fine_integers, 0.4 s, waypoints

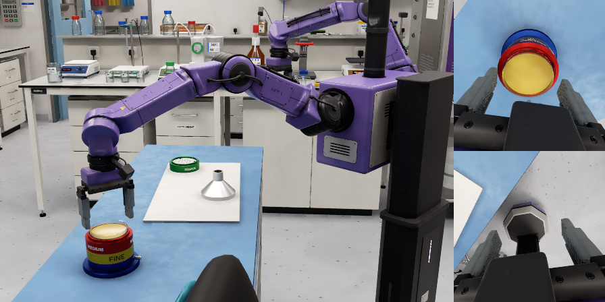R 508 -122 269, 0 0 -100, 0 -100 0, 94. L 255 796 120, 0 0 -100, -19 -98 0, 94. Camera -724 1392 606, 68 -68 -28, -71 -70 -1
50822,-12192,26907,31408,-4,1,9400,25523,79556,12041,31265,-2955,65,9400

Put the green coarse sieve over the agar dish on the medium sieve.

50846,-12230,26884,31417,23,0,9400,30763,72047,13628,31295,-2920,12,4972
